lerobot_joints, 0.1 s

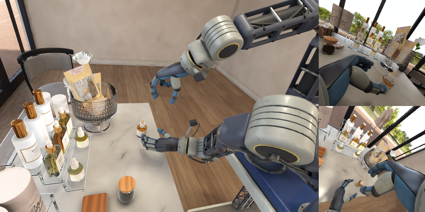R joints -33 0 -36 111 -31 42 53, 642 -208 276, 0 0 -100, 79 -61 0, 38, tips 13 14 105, 20 65 105, 5 64 105, -8 34 55. L joints -14 56 40 122 14 -78 47, 643 -272 67, 40 -89 -23, -91 -41 -1, 62, tips 13 -2 104, 18 -77 106, 3 -77 105, -11 -77 102. Torso joints 542. Camera 790 211 539, -26 -79 -55, -97 23 13
{"right_j1.pos": -33.4, "right_j2.pos": -0.2, "right_j3.pos": -36.2, "right_j4.pos": 110.9, "right_j5.pos": -31.5, "right_j6.pos": 41.7, "right_j7.pos": 53.5, "right_grip.pos": 48, "right_thumb_x.pos": 12.6, "right_thumb_y.pos": 13.6, "right_thumb_z.pos": 104.7, "right_index_x.pos": 19.9, "right_index_y.pos": 64.8, "right_index_z.pos": 105.1, "right_middle_x.pos": 5.5, "right_middle_y.pos": 64.5, "right_middle_z.pos": 105.0, "right_ring_x.pos": -8.1, "right_ring_y.pos": 33.7, "right_ring_z.pos": 55.2, "left_j1.pos": -13.5, "left_j2.pos": 56.1, "left_j3.pos": 39.7, "left_j4.pos": 121.6, "left_j5.pos": 14.4, "left_j6.pos": -77.6, "left_j7.pos": 47.3, "left_grip.pos": 78, "left_thumb_x.pos": 12.8, "left_thumb_y.pos": -1.7, "left_thumb_z.pos": 104.3, "left_index_x.pos": 17.7, "left_index_y.pos": -76.9, "left_index_z.pos": 105.5, "left_middle_x.pos": 3.3, "left_middle_y.pos": -76.8, "left_middle_z.pos": 105.0, "left_ring_x.pos": -11.0, "left_ring_y.pos": -76.6, "left_ring_z.pos": 101.9, "t1.pos": 542.5}

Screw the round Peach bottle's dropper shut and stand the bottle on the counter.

{"right_j1.pos": -33.4, "right_j2.pos": -0.2, "right_j3.pos": -36.2, "right_j4.pos": 110.8, "right_j5.pos": -31.5, "right_j6.pos": 41.7, "right_j7.pos": 53.5, "right_grip.pos": 48, "right_thumb_x.pos": 12.7, "right_thumb_y.pos": 13.6, "right_thumb_z.pos": 104.7, "right_index_x.pos": 19.2, "right_index_y.pos": 64.6, "right_index_z.pos": 105.0, "right_middle_x.pos": 5.5, "right_middle_y.pos": 64.5, "right_middle_z.pos": 105.0, "right_ring_x.pos": -8.1, "right_ring_y.pos": 33.6, "right_ring_z.pos": 55.4, "left_j1.pos": -12.5, "left_j2.pos": 54.1, "left_j3.pos": 40.4, "left_j4.pos": 123.6, "left_j5.pos": 15.0, "left_j6.pos": -77.4, "left_j7.pos": 47.6, "left_grip.pos": 77, "left_thumb_x.pos": 12.8, "left_thumb_y.pos": -2.1, "left_thumb_z.pos": 104.4, "left_index_x.pos": 17.7, "left_index_y.pos": -77.6, "left_index_z.pos": 105.5, "left_middle_x.pos": 3.4, "left_middle_y.pos": -77.2, "left_middle_z.pos": 105.7, "left_ring_x.pos": -10.9, "left_ring_y.pos": -76.9, "left_ring_z.pos": 101.7, "t1.pos": 542.3}
